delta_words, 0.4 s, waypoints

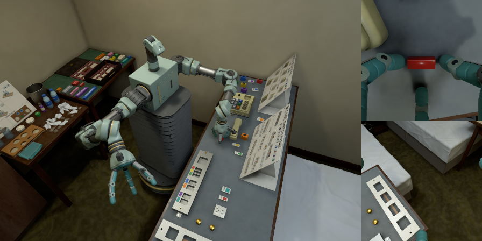R -207 745 392, 38 49 -78, -88 44 -16, 142, tips 0 -82 147, 71 41 147, -71 41 147. L 191 1165 970, 0 100 0, -19 0 -98, 49, tips 0 33 147, 28 -16 146, -28 -16 147. Base. Camera 1182, -4 71 70, 100 6 0

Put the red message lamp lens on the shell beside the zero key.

R right 0 tipaway 0t500500500m500500500 L down 2 tipaway 0 close 11t500492500i494504500m507504500 B500500500
